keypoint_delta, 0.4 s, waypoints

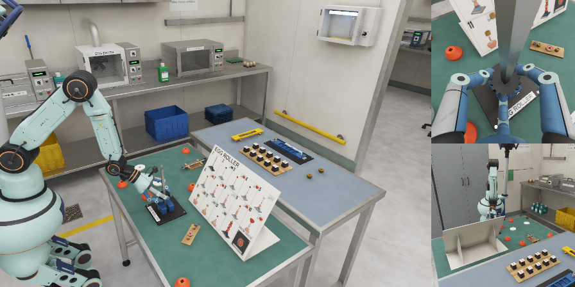R -217 822 1004, 77 64 -2, -34 38 -86, 41, tips 0 -25 146, 30 13 147, -23 14 142. Base. Camera 902, 1 48 88, 100 -1 0

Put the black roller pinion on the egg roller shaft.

R499501502508491515496505485t500486501i503506500m490505504 B500500500
